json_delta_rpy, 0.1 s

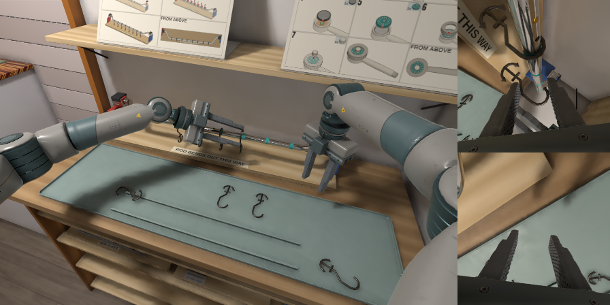R 754 -320 98, 0 0 -100, -65 -76 0, 50. L 838 -65 143, 37 -84 -39, 72 0 69, 45. Base. Camera 196 -205 599, 75 20 -63, 28 -96 3

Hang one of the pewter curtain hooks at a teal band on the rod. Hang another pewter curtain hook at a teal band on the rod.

{"left": {"position": {"x": 6.6, "y": -0.2, "z": -2.6}, "grip": 0.27}}
